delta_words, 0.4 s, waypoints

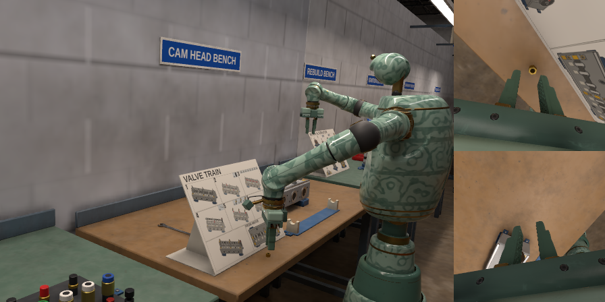R 445 217 2102, 0 100 0, 100 0 9, 22. L 166 490 1224, 1 100 0, -7 0 100, 28. Base. Camera 534, 1 16 99, 100 -6 0

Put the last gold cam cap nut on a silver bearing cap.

R right 0 L left 3 down 17 away 5 cw 2 B500500500
